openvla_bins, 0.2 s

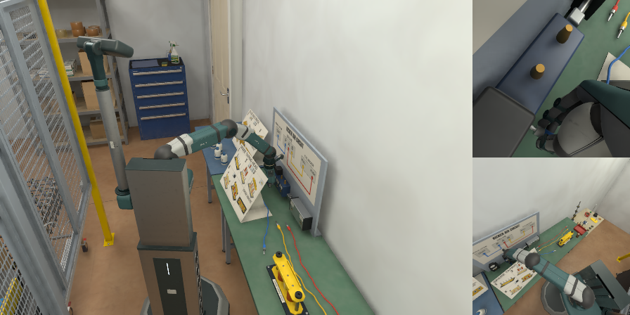R 207 152 2015, -6 38 92, 9 92 -37, 8, tips 13 32 125, 24 53 125, 8 56 125. Base. Camera 1234, 0 -86 -52

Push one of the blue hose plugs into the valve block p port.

130 127 129 130 130 127 0 128 129 127 128 128 128 128 128 128 128 128 128
